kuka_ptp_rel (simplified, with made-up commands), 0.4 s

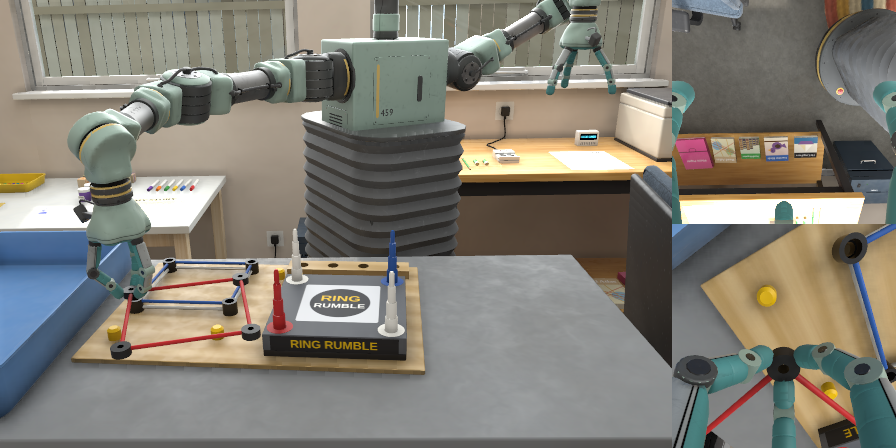R joints 91 70 -105 37 -107 101 25, 405 -699 105, 0 4 -100, 1 100 4, 20, tips 0 -18 146, 15 9 147, -16 9 146. L joints -6 114 33 124 -96 119 -86, 300 394 328, 0 -1 -100, 0 -100 1, 142, tips 0 82 147, 71 -41 147, -71 -41 147. Torso joints 338. Base. Camera 1346 -808 528, -83 43 -34, 47 88 -2

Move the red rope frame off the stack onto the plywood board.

R: PTP_REL {A1 -7.33, A2 -1.54, A3 2.03, A4 -2.44, A5 5.43, A6 -5.62, A7 0.70}
R: GRIP(5.2)
R: SET_index({index_x -0.8, index_y -0.3, index_z -1.1})
R: SET_middle({middle_x 0.7, middle_y -1.4, middle_z -0.6})
L: PTP_REL {A1 0.12, A2 -0.08, A3 -0.07, A4 0.02, A5 -0.07, A6 0.09, A7 -0.07}
